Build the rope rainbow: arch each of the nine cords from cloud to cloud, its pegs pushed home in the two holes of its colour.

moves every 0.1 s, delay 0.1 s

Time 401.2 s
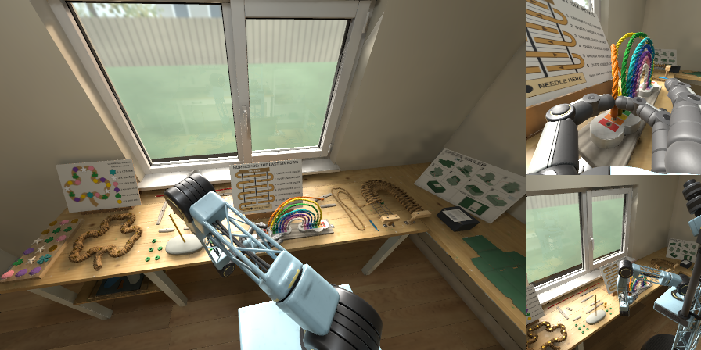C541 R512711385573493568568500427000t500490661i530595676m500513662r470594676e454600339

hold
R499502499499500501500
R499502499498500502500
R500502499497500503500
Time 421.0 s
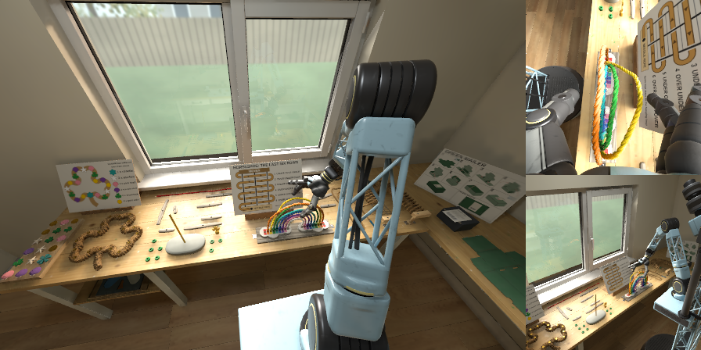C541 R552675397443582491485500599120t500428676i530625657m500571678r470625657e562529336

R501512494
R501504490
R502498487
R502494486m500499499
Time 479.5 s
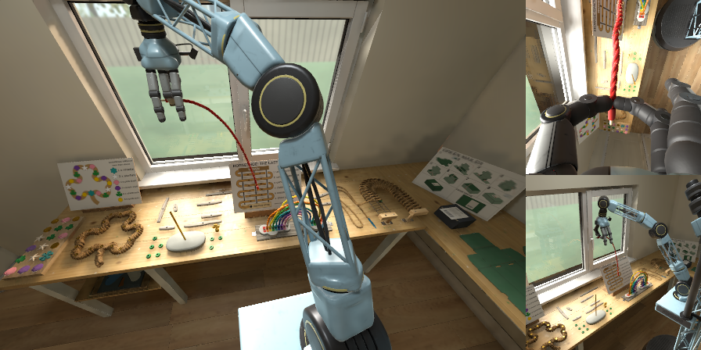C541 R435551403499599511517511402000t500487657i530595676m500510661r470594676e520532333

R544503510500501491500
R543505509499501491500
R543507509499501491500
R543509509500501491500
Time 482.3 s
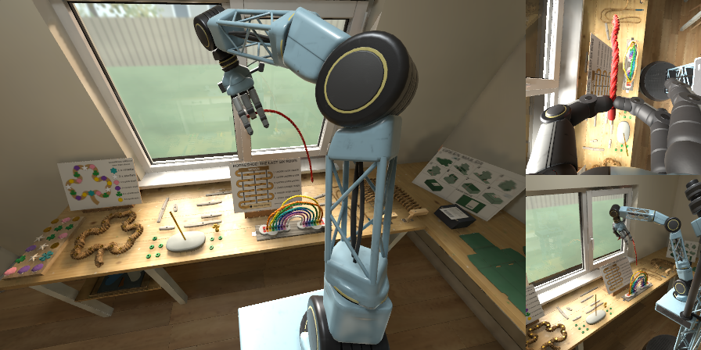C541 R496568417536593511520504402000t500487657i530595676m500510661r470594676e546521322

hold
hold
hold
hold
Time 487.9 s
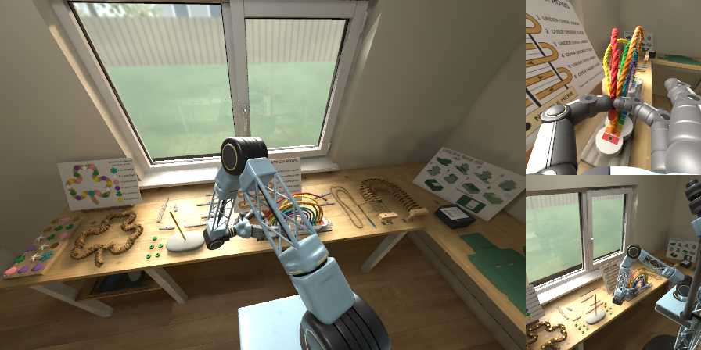C541 R510698389587510548548500412000t500487657i530595676m500510661r470594676e492580364

R500515499502500496500e471517488
R500509500501499498500e481509490
R500504500e490504494
R500502500500500500500
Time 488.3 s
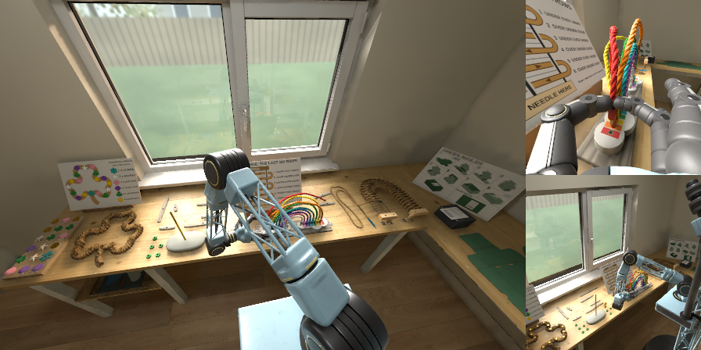C541 R510704389587503548548500413000t500487657i530595676m500510661r470594676e478589359

R500500500
hold
hold
hold
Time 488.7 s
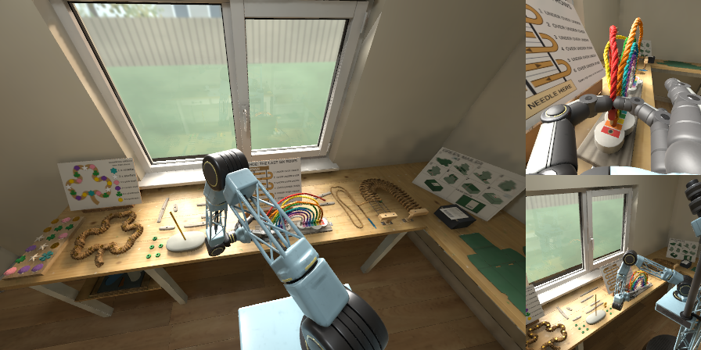C541 R510704389588504548548500412000t500487657i530595676m500510661r470594676e478589358

R500501500
R496504498e489502492
R493507497e480504485
R495506498e485505489
R501506500
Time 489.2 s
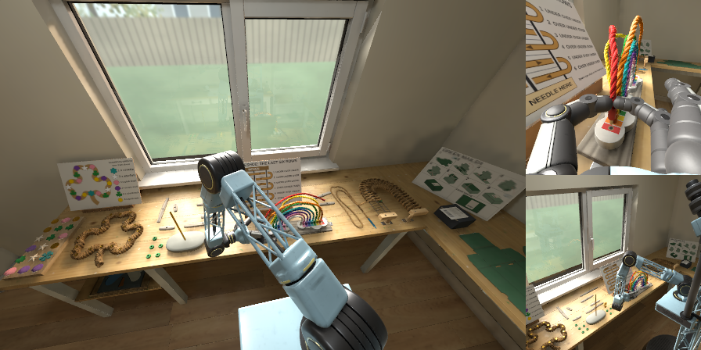C541 R508706388587504548548500412000t500487657i530595676m500510661r470594676e473590355

R504505502
R504505502
R503504501
R503503501
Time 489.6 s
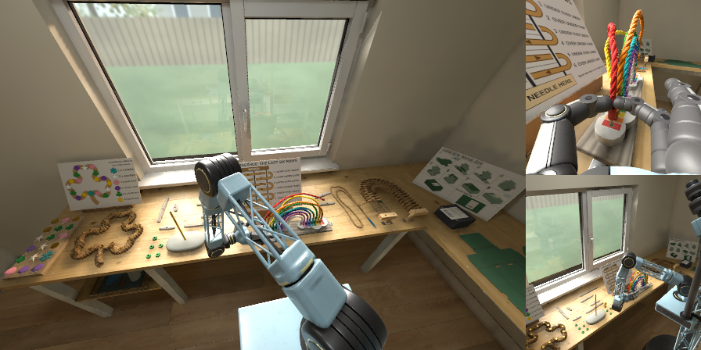C541 R509708389588504548548500412000t500487657i530595676m500510661r470594676e472592355

R502502501
R502502501
R501503500
R499504499
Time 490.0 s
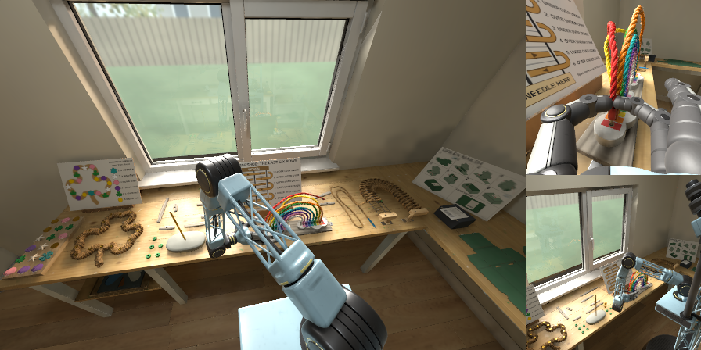C541 R510709389588504548548500412000t500487657i530595676m500510661r470594676e472593356

hold
R500501500t500514491i500499500m500475483
Rt500515491m500474482
Rt500516490m500473481
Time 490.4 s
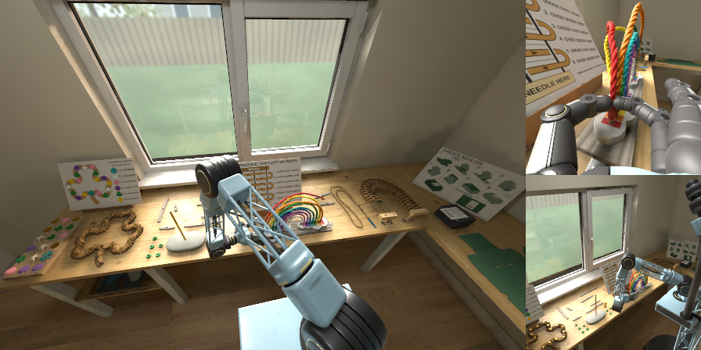C541 R510710389588504548548500412000t500487657i530594677m500510661r470594676e472594356

hold
Ri500501500
hold
hold
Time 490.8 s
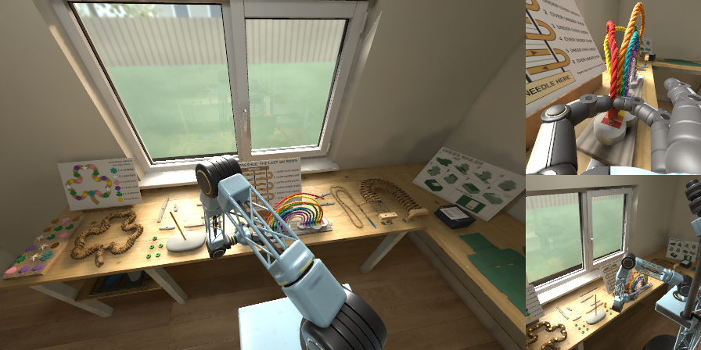C541 R510710389588504548548500412000t500487657i530594677m500510661r470594676e472594356

hold
hold
hold
hold
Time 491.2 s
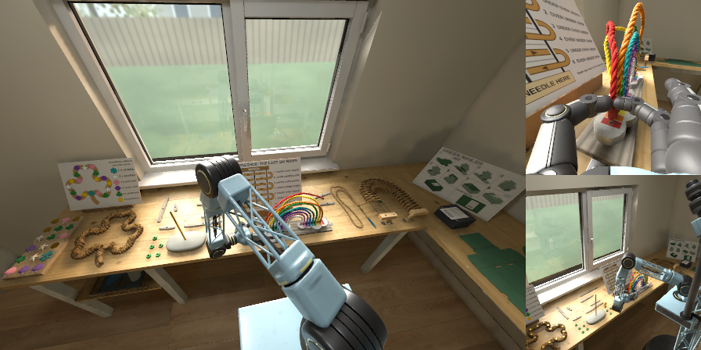C541 R510710389588504548548500412000t500487657i530595677m500510661r470594676e472594356

R499501500
R499501499500500501500
R498502498499500502500
R497504498
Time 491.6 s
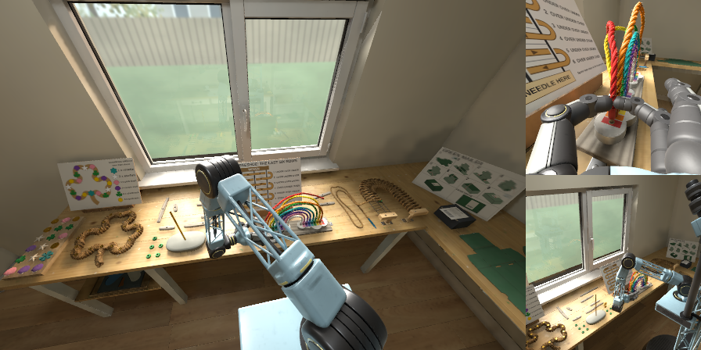C541 R509710389588504548548500412000t500487657i530595677m500510661r470594676e472594356

R497506499499500501500
R498507499499500501500t500515491m500474482r500501500
R499507499t500513492i500501499m500476484
R499508499t500511494i500503498m500480487r500503499
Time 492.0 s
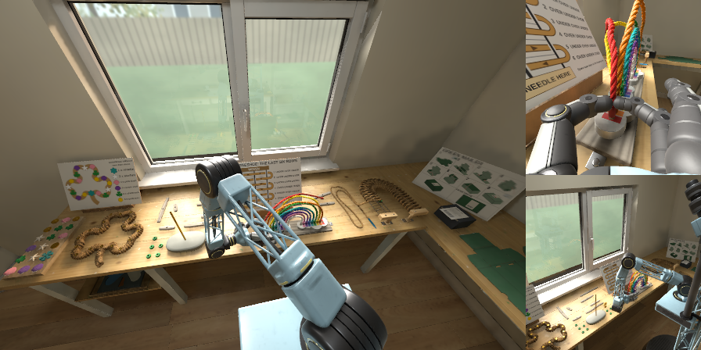C541 R509712388587506548548500412000t500487657i530595677m500510661r470594676e472594356

R499508499t500509495i500506497m500483489r500505497
R500507499t500507496i500508496m500486492r500508496
Rt500505497i500510495m500490494r500510495
Rt500504498i500511494m500492495r500511494
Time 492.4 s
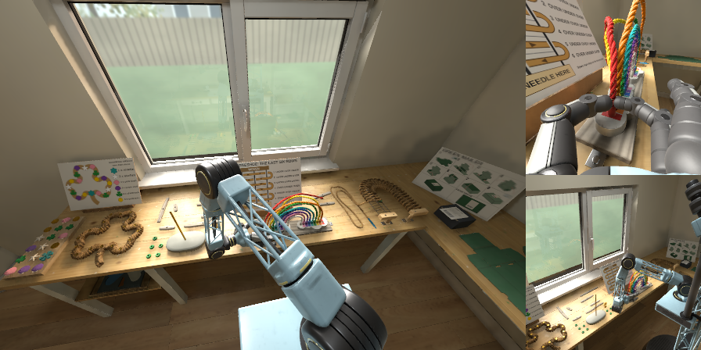C541 R508713388587507548548500412002t500486658i530601673m500511662r470601673e471596356

Ri500510494r500510494
Ri500508494r500509494
Ri500506496
Ri500505497r500504497
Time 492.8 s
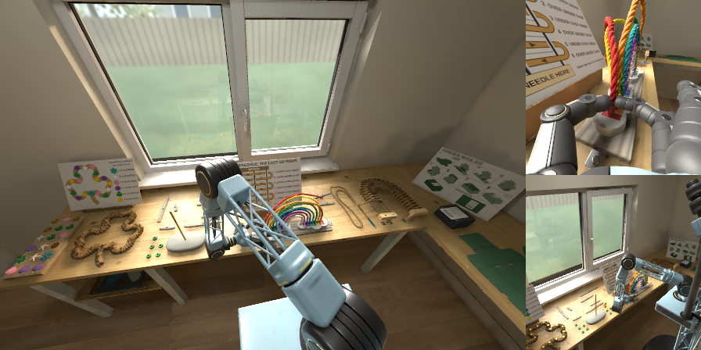C541 R508713388587507548548500412003t500486658i530611667m500513663r470612667e471595356

Ri500503498r500503498
Rt500504498i500501499m500491495
R500505500t500499499i500503497m500497496r500504497
R500504500t500492499i500507494m500506497r500506495
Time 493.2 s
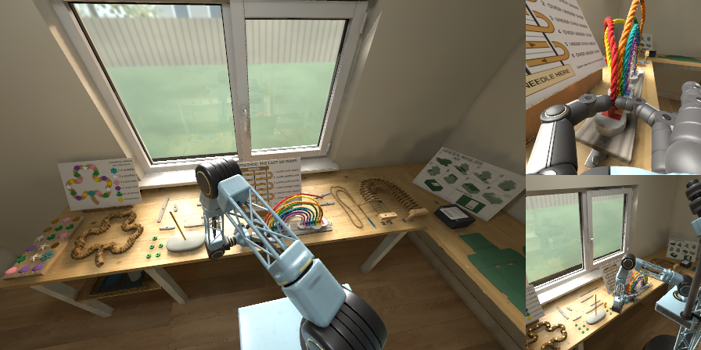C541 R508713388587507548548500412004t500486658i530616664m500513663r470616664e471595356

R500503499t500488501i500508493m500510497r500508493
R500499499t500489500i500506495m500512499
R500497499t500493500m500508500
R499497499
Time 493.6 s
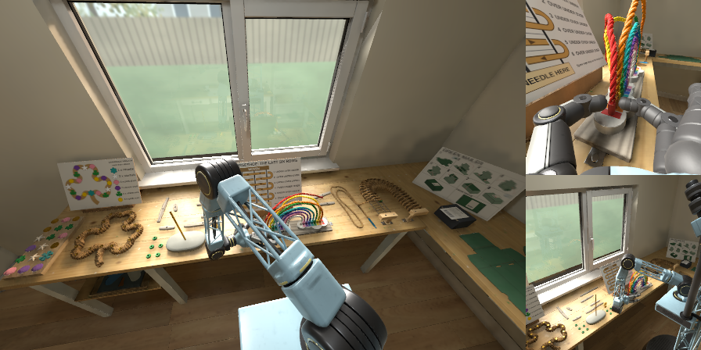C541 R508714388587507548548500412021t500477658i530623658m500521660r470623658e471595356

R496497498t500499500
R494495495
R491489491
R490480488500501501500
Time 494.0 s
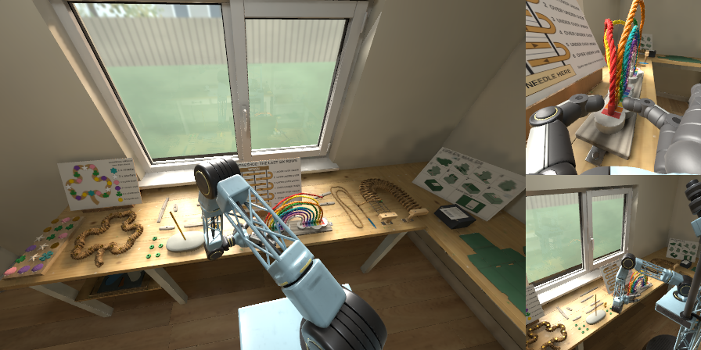C541 R507712387587507548548500412028t500473658i530625657m500524660r470625657e471594355

R493467484500504501500
R500457481499508502500e517459492
R508449482498515504500e531450496
R517445485498523506500
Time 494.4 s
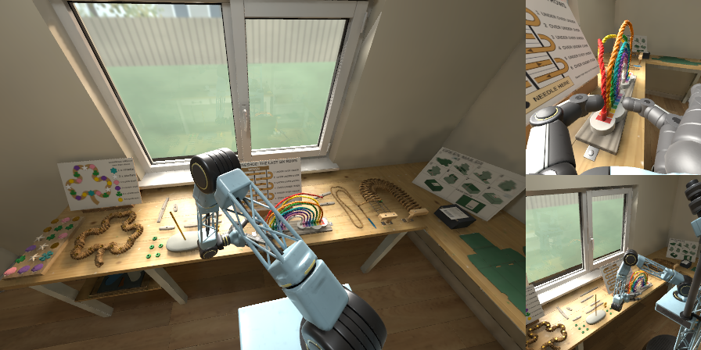C541 R504699380590509544544500410028t500473658i530625657m500524660r470625657e474582351

R525445490498531509500
R531447494498536512500
R537452500499538514500
R541457504500539515500e553456488
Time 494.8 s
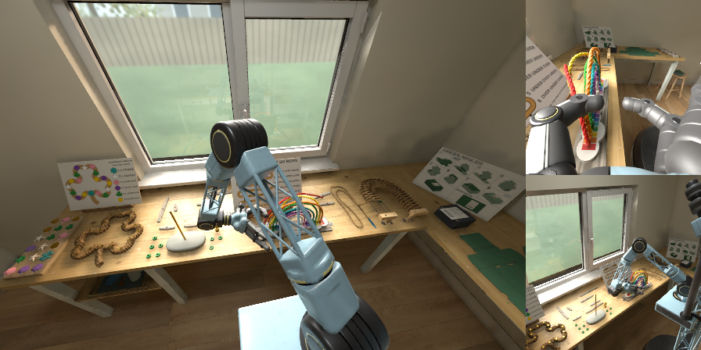C541 R514676374597523505505500400028t500473658i530625657m500525660r470625657e495558350

R542464509502539515500e546463486
R542469512505538515500e551471492
R546476517507538515500
R549481520509538514500
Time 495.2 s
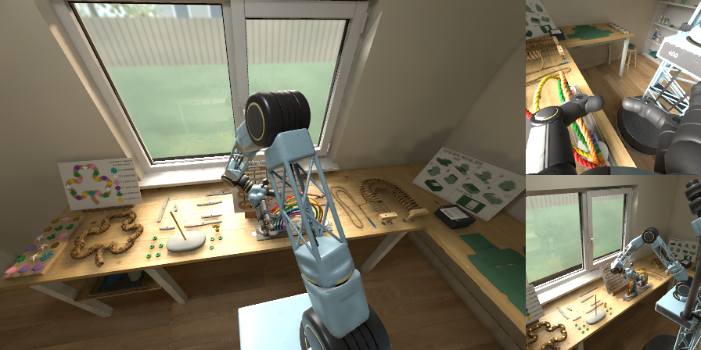C541 R531661376579544456452498412028t500473658i530625657m500525660r470625657e518541346

R550487522511538512500
R552493527513539511500
R555499531514540509500
R556505534514541507500
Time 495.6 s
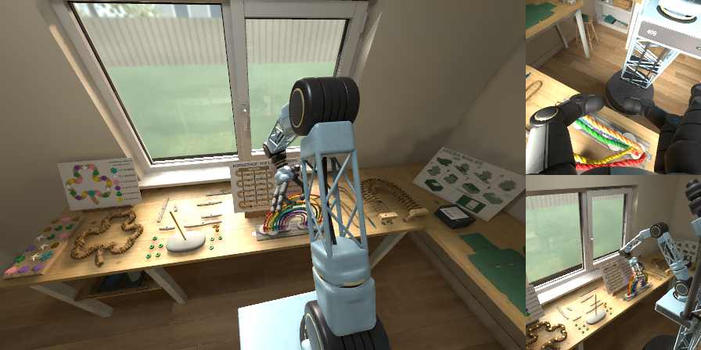C541 R550656385536564432413496450028t500473658i530625657m500525660r470625657e541536346

R555511537513540505500
R554517540511539503500
R551523541509538501500
R548528541506536501500
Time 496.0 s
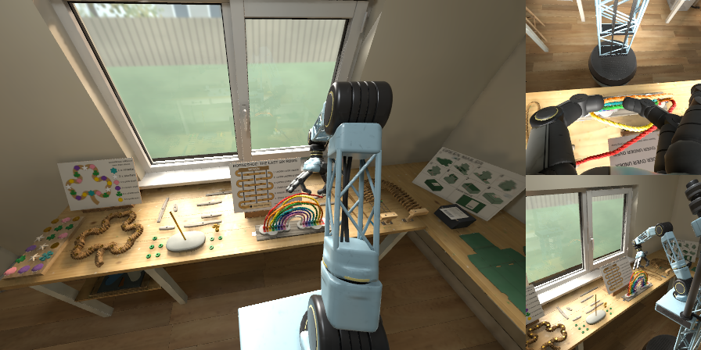C541 R571660401491577437400493506028t500473658i530625657m500525660r470625657e560540351

R545532542504534501500e537535527
R542536543502532501500
R539538542502531500500
R536540541502530500500
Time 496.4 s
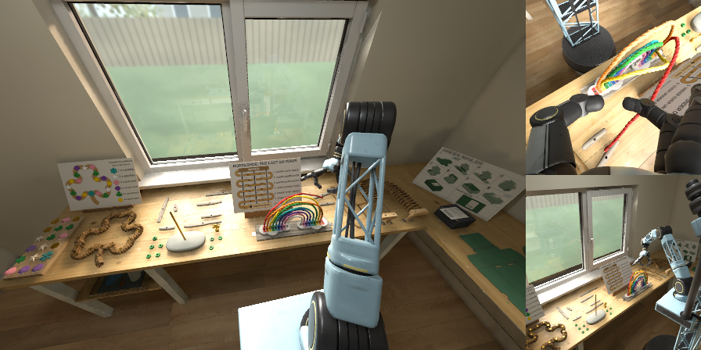C541 R590673419462580454416491553028t500473658i530625657m500525660r470625657e577555362

R533541541502528501500
R530544541502525501500
R526545540502522500500
R521543536502517500500
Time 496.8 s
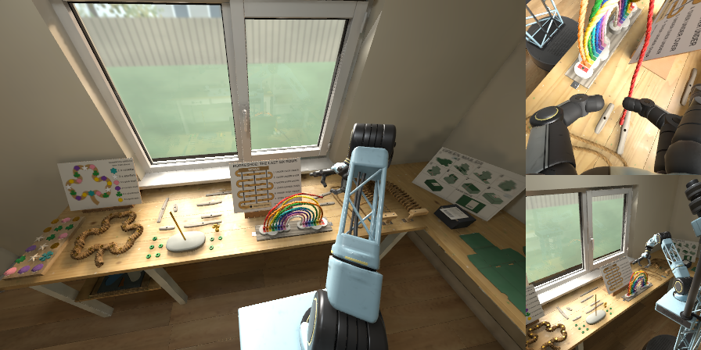C541 R603689438446580473443490582028t500473658i530625657m500525660r470625657e591574370

R515539531502511500500
R510533524
R506526517501502499500
R502518510
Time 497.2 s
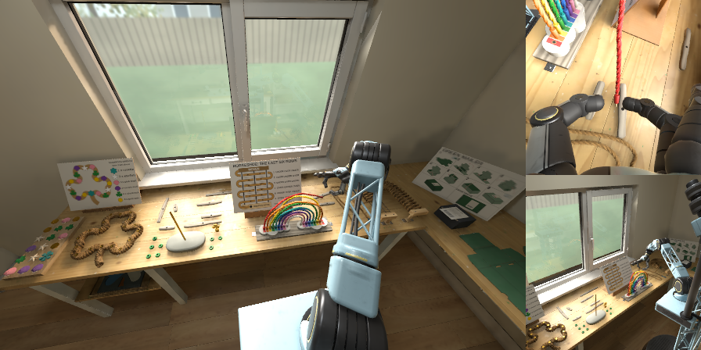C541 R610705451442580483458489590028t500473658i530625657m500525660r470625657e599593376

R500511506
hold
hold
hold
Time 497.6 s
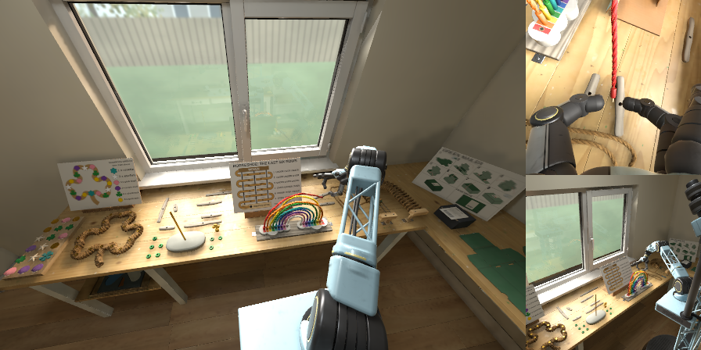C541 R611710455443580484459488590028t500473658i530625657m500525660r470625657e600599378

R498503499
R495507499500500501500
R491511499e495505504
R488515498500499501500
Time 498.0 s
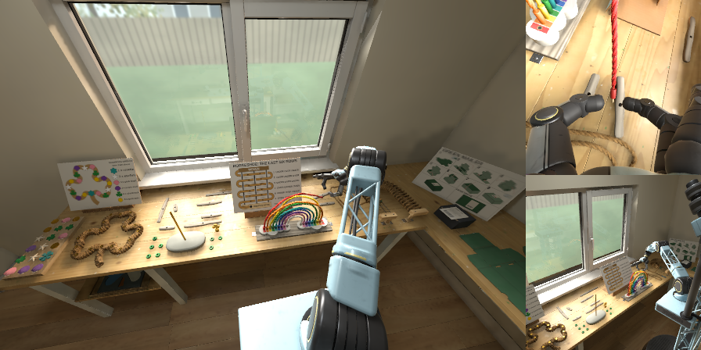C541 R610712454442580484459488590028t500473658i530625657m500525660r470625657e600600378

R486516497500499501500
R487516497
R489514498
R490512498
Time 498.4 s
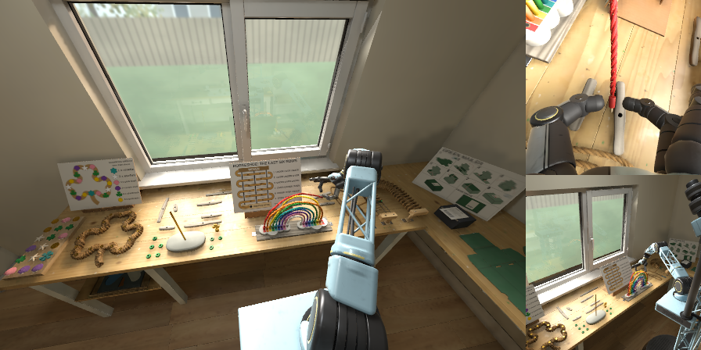C541 R605718453441579484458488590028t500473658i530625657m500525660r470625657e598602379

R493509498
R496505498
R498502499
hold
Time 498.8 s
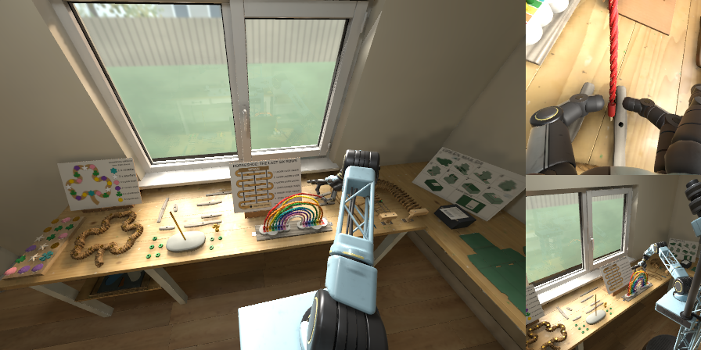C541 R602722453441579484458488590028t500473658i530625657m500525660r470625657e597602380

hold
Rt500504500m500497500
Rt500506500m500495500
hold
Rt500504500m500495500
Rt500503500m500495500
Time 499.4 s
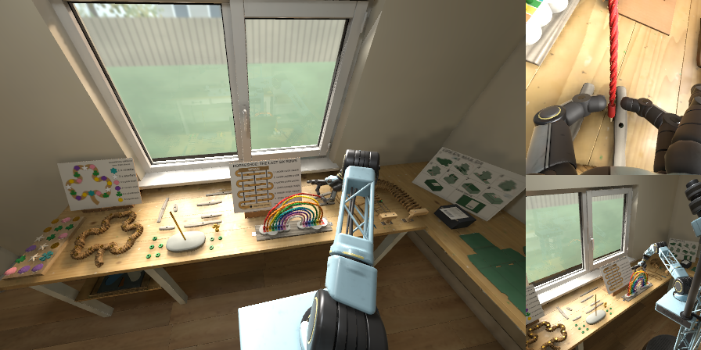C541 R602722453441579484458487590020t500478658i530625657m500521660r470625657e596602380

Rm500495500
Rt500503500m500495500
Rt500504500m500495500
Rt500504500m500495500
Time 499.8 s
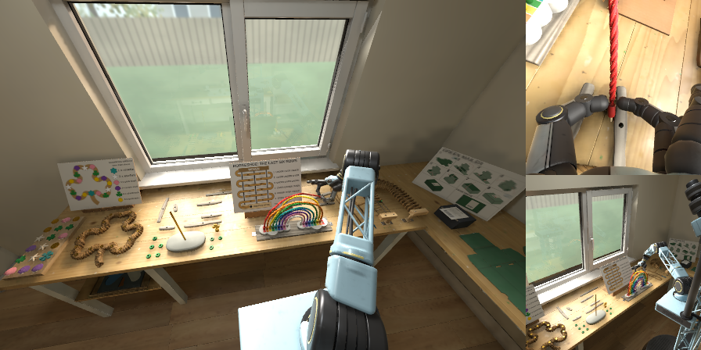C541 R602722453441579484458487590010t500481658i530625657m500515660r470625657e596602380

Rt500504499m500495500
Rt500505499m500495500
Rm500495500
Rt500501499m500498499
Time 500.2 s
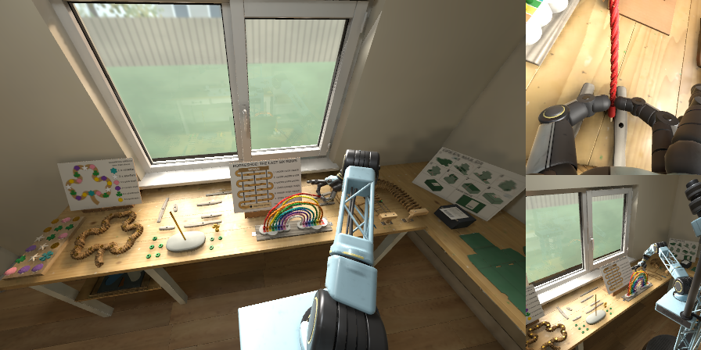C541 R602722453441579484458487590005t500483659i530625657m500512661r470625657e596602380

Rt500507495i500497503m500488493r500496503
Rt500514491i500493506m500479486r500493506
Rt500518488i500493506m500473481r500493506
R498497499500500501500i500492506r500492506
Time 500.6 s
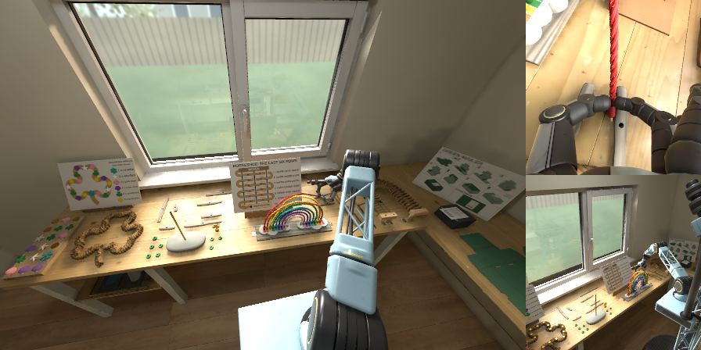C541 R602722453441579484458487590003t500484659i530622659m500510660r470622659e596602380

R496491498499500502500t500516490i500492506m500477484r500492506
R494483495498500504500t500512493i500492506m500482489r500492506
R490473493496501506500t500509495i500492505m500487493r500492505
R489465488495503508500i500492505r500492505
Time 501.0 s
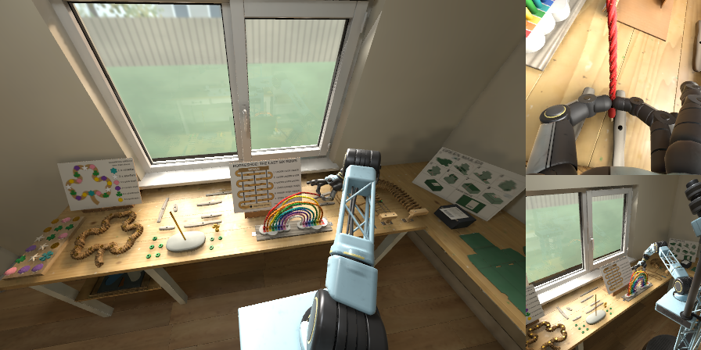C541 R600719451439577483459488590001t500485658i530613666m500509660r470613666e597600379

R488460482494505511500t500512493i500492505m500483490r500492505
R491460475493508514500t500514492i500492505m500481488r500492505e511476486
R494464469492511517500t500515491i500492505m500478486r500492504
R498472461492514520500t500516489i500494503m500476483r500493503
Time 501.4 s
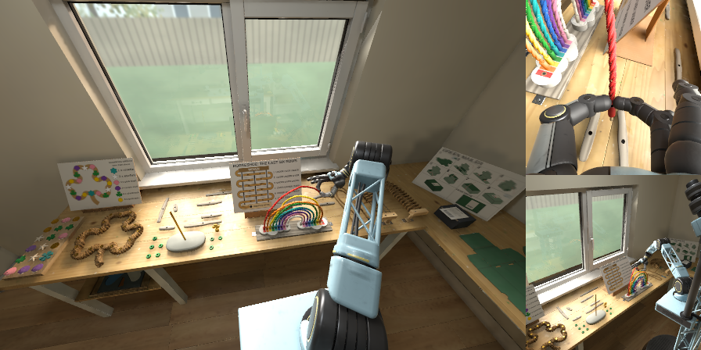C541 R595703444427566482467489594001t500485659i530603672m500509661r470603672e599590375

R501481454493516522500t500518488i500497501m500474481r500495502
R502492450494517524500r500496502
R501502448496518525500i500498500e540501475
R500510449497517524500i500497501
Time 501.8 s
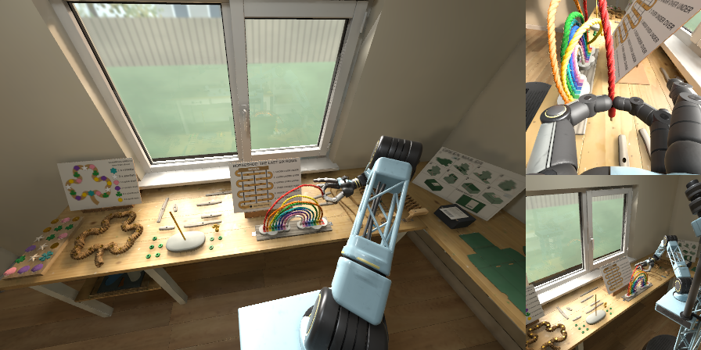C541 R594693424407536498496493600000t500486659i530598675m500509660r470595676e616582361

R498517453497515521500
R497520462498512518500
R497521472499508513500
R498517482499504508500
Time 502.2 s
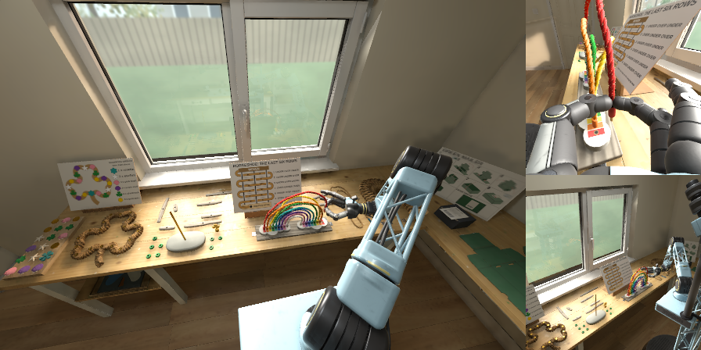C541 R593699408402512516516498599000t500486659i530595676m500509660r470594677e628588356

R498512491499501505500
R499507496t500516489m500476483
Rt500513492i500497501m500481488r500497501
Rt500509495i500495502m500486492r500496502
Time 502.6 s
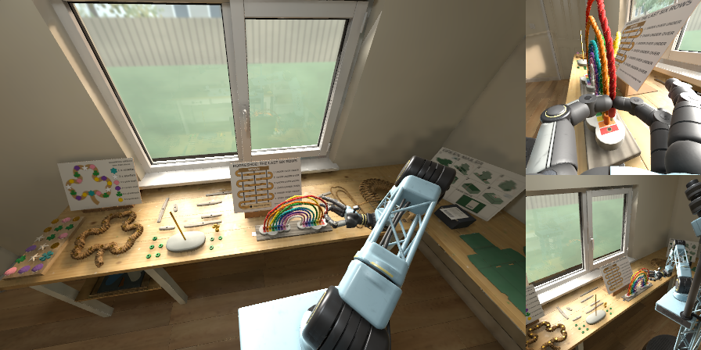C541 R593704402402503520520500598000t500486659i530595676m500509660r470594677e633595354

Ri500497501r500498501
Ri500501500r500501500
Rr500502499
Rt500510494r500502499
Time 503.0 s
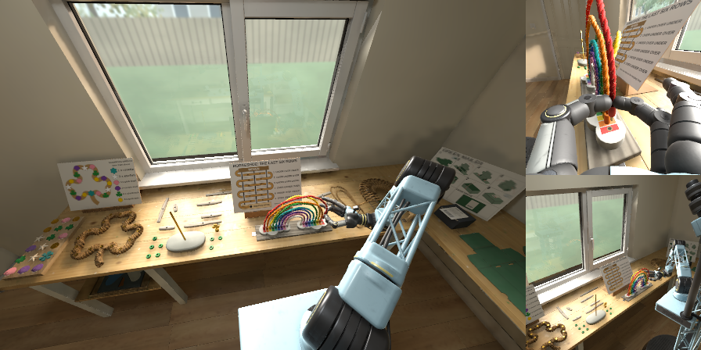C541 R593704402402504520520500598001t500485659i530592677m500510661r470592678e633595354

R502502499m500484490
R507506496t500511493r500501499
R508508495i500501500m500483490
R503507497m500483489
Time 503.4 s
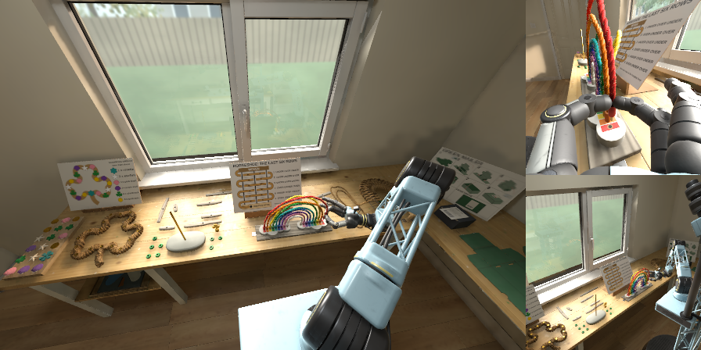C541 R594705402402504520520500598001t500485659i530594677m500510661r470593677e634596354

R497505500t500512493
R495505501m500482488
R496505501t500512492
R497504501m500481488
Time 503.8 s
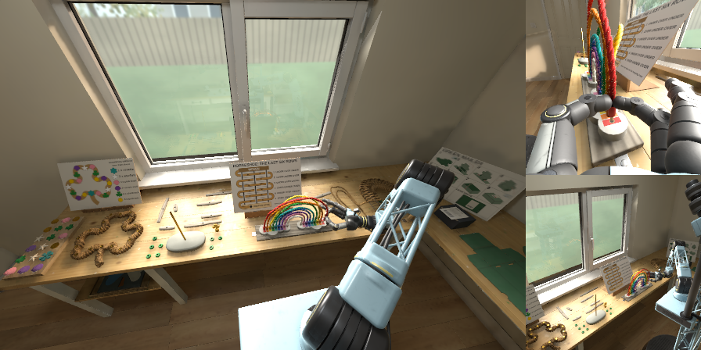C541 R594708401402504520520500598001t500485659i530595677m500510661r470594676e634598354

R497503501t500513492m500481487
Rm500480487
R499502500t500513491
R500503500m500479486
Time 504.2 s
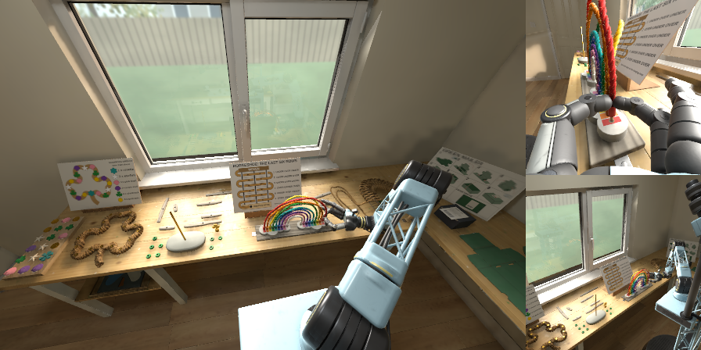C541 R593710402402504520520500598001t500485659i530595677m500509661r470594676e634599355

R500504500e498504503
Rt500512492i500499500m500481488
R500501500t500510494m500484491r500499501
Rt500512493m500482489
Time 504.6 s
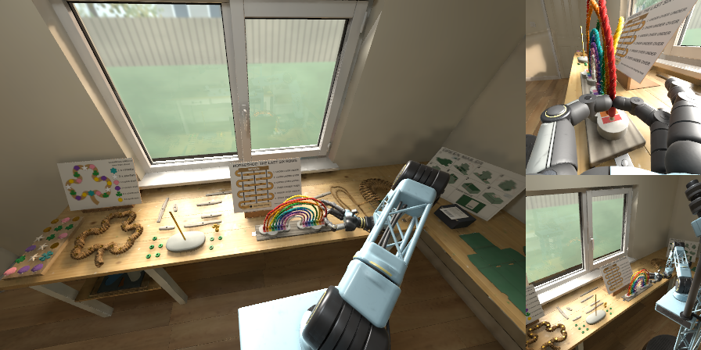C541 R593710402402504520520500598001t500485659i530595677m500509661r470594676e634600356

Rt500513491m500480486r500500501
Rt500515490m500477484r500501500
Rt500517489m500475482
Rt500518488m500473481
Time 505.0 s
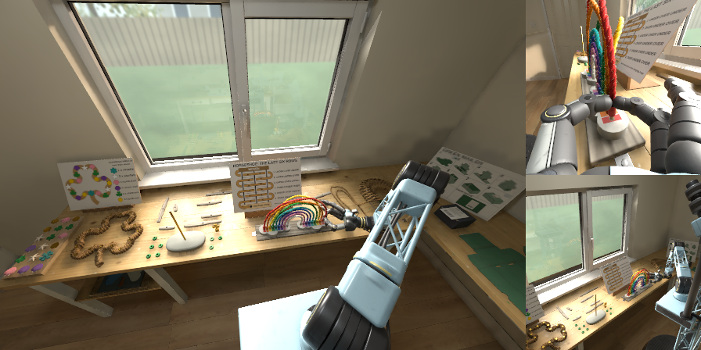C541 R593710402402504520520500598001t500486659i530594677m500509661r470594677e634600356

R500502500500500499500t500517489i500501499m500474482
R500503500500500498500t500515491i500502499m500477485r500502499
R500505501500500498500t500513492i500505498m500481488r500504498
R500507501499500498500t500511493i500507497m500482489r500506497
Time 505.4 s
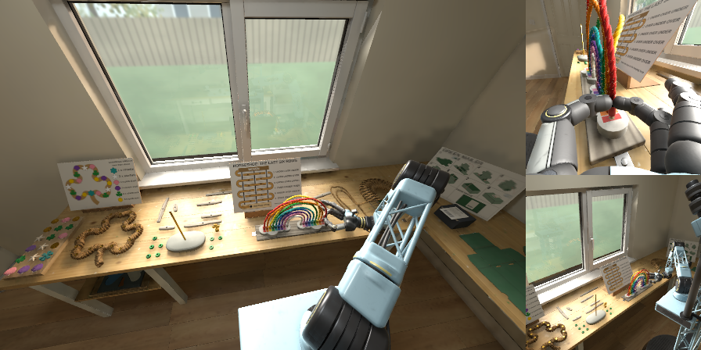C541 R593711402402505520520500598000t500486659i530595676m500509661r470595677e634600356

R500508500t500510494i500508496m500485491r500508496
R500508500i500507496r500508496
R501509500t500511493i500506497m500484490r500506496
Rm500483489
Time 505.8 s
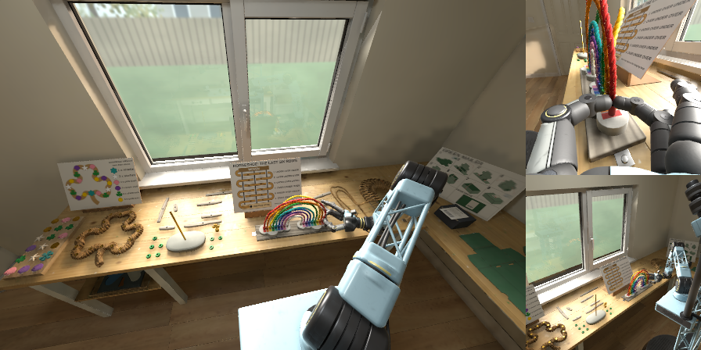C541 R593713402402507519520500598001t500485660i530603672m500510662r470604672e633601357

R500505500t500512492m500482488
Rm500481488
Rt500513492i500499500
Rt500513491m500480487r500499501
Rt500512492m500482488r500500501
Rt500502495i500507495m500494493r500507496
R500504500t500489499i500516489m500512498r500515490
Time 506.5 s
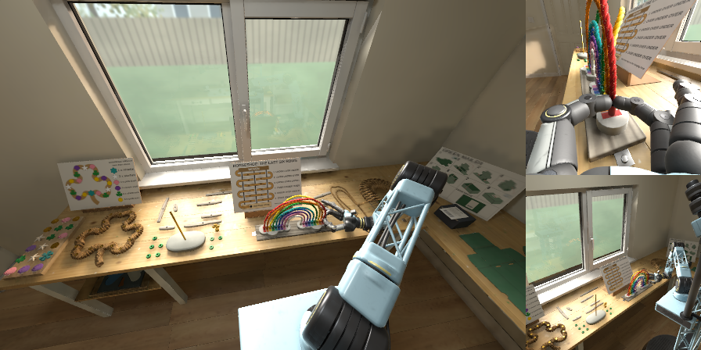C541 R593713402402507520520500598001t500485660i530605671m500510662r470606671e633601357

R500503500t500483499i500518487m500521499r500515489
R501500500t500482500m500522500r500513490
R500497499t500488500m500514500
R501497499t500495500m500505500
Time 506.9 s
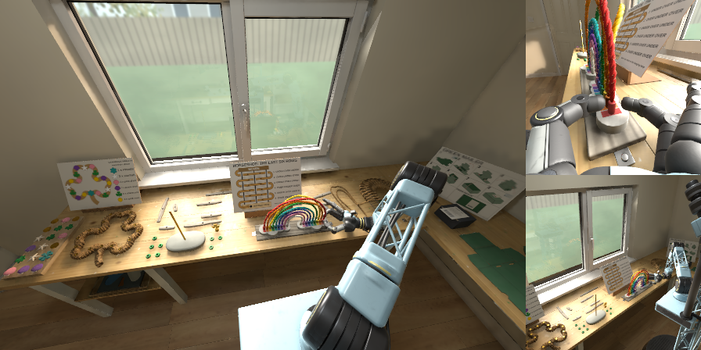C541 R593714402402507520520500598030t500472658i530622659m500526660r470620661e633601356

R503497499t500499500i500501499r500503497
R507495499m500499500
R511492498r500502498
R515487497r500504497
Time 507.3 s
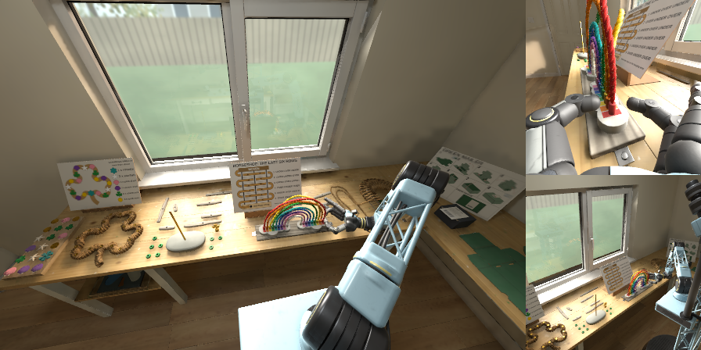C541 R595712401402507520520500598041t500467658i530624657m500531660r470622659e634600356

R518480496
R521474495r500502498e502483491
R523469495e500478490
R522467495
